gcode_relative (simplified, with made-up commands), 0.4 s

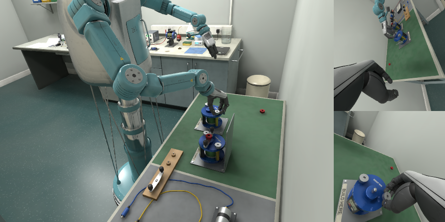R 478 -138 101, 0 0 -100, 86 51 -1, 15, tips 13 33 124, 24 63 125, 6 62 124. L 459 297 210, 31 14 -94, -42 91 0, 11, tips 16 -28 124, 16 -65 125, 6 -43 74. Base. Camera 459 -999 656, -20 82 -53, 98 18 -9

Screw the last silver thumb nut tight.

T1 G91 G1 X0.6 Y-1.2 Z1.0 A0.2 B-0.5 C-30.4 S0.0
T1 M100 (thumb) 1.8 0.7 0.2
